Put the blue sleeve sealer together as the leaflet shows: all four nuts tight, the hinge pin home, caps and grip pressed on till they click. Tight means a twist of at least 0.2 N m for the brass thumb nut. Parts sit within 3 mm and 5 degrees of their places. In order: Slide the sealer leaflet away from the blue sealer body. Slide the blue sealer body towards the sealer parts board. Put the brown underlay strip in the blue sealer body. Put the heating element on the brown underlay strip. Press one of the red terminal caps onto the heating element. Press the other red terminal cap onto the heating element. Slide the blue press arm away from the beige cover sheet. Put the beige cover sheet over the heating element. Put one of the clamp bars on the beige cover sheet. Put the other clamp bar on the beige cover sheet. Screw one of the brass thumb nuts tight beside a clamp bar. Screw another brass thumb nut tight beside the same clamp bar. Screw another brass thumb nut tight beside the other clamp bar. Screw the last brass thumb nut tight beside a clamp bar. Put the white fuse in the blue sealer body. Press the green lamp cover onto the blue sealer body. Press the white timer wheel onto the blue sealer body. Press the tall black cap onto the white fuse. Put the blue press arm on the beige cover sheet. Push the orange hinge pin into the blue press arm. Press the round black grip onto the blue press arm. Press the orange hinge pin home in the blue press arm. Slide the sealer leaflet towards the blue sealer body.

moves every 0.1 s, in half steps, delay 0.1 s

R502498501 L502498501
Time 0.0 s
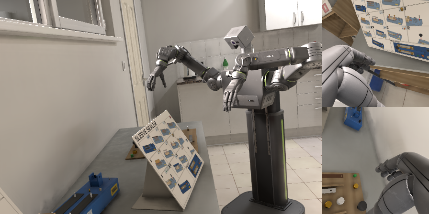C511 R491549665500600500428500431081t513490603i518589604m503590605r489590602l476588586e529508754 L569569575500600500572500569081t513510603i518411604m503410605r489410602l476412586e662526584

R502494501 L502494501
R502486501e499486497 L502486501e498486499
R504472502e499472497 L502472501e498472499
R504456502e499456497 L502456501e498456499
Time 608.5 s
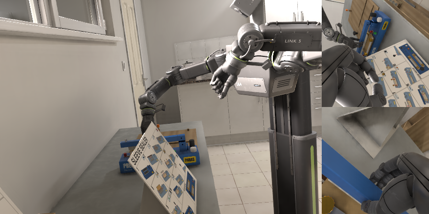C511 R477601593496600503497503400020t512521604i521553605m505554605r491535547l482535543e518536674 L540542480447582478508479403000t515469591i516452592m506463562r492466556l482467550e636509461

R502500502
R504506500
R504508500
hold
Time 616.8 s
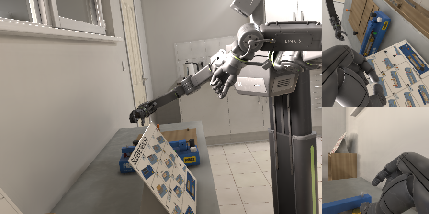C511 R461587634515551415429446455018t512518605i513561606m505536562r492534555l482533550e539555687 L540542481447582478508479403000t515469591i516452592m506463562r492466556l482467550e636509461

R526520586476538487500e574544516
R531524591480540486500e580540515
R535528593482540486500e582540511
R537528594482540486500e583544503
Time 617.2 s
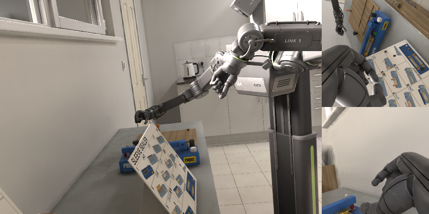C511 R464590649499537407417448480018t512518605i513561606m505536562r492534555l482533550e551562690 L540542481447582478508479403000t515469591i516452592m506463562r492466556l482467550e636509461

R537528592482540488500e580546493
R537528592482540488500e575548483
R537530592482540488500e570546476
R537530590482542486500e563544473
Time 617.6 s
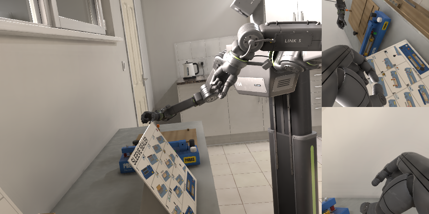C511 R469594665479529407412454506018t512518605i513561606m505536562r492534555l482533550e565570690 L540542481447582478508479403000t515469591i516452592m506463562r492466556l482467550e635509461

R535530591482542486500e557542469
R535528591482542486500e548540466
R535528591482540488500e542538465
R534528589482540488500e534534464
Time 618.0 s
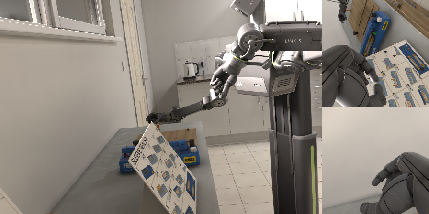C511 R474599682458522412413463532018t512518605i513561606m505536562r492534555l482533550e575577685 L540542481447582478508479403000t515469591i516452592m506463562r492466556l482467550e635509461

R534530589482540488500e528530465
R532528589482542486500e525524469
R532528587482542486500e521522471
R532528587482542486500
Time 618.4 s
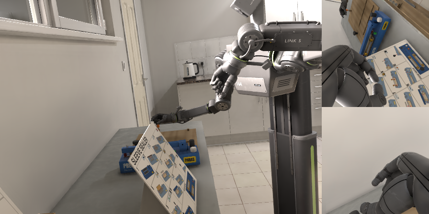C511 R479604698440517422421474556018t512518605i513561606m505536562r492534555l482533550e581582679 L540542481447582478508479403000t515469591i516452592m506463562r492466556l482467550e635509461

R532528587482542488500
R532528589484542488500
R532528587484542488500
R530526581484538488500
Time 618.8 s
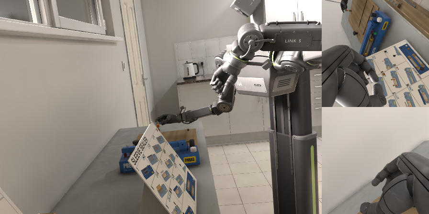C511 R484609715423515438436486576019t512518605i513561606m505536562r492534555l482533550e584583677 L540542481447582478508479403000t515469591i516452592m506463562r492466556l482467550e635509461

R525522574485534490500
R519516558489528491500
R513512543491522493500
R507506523
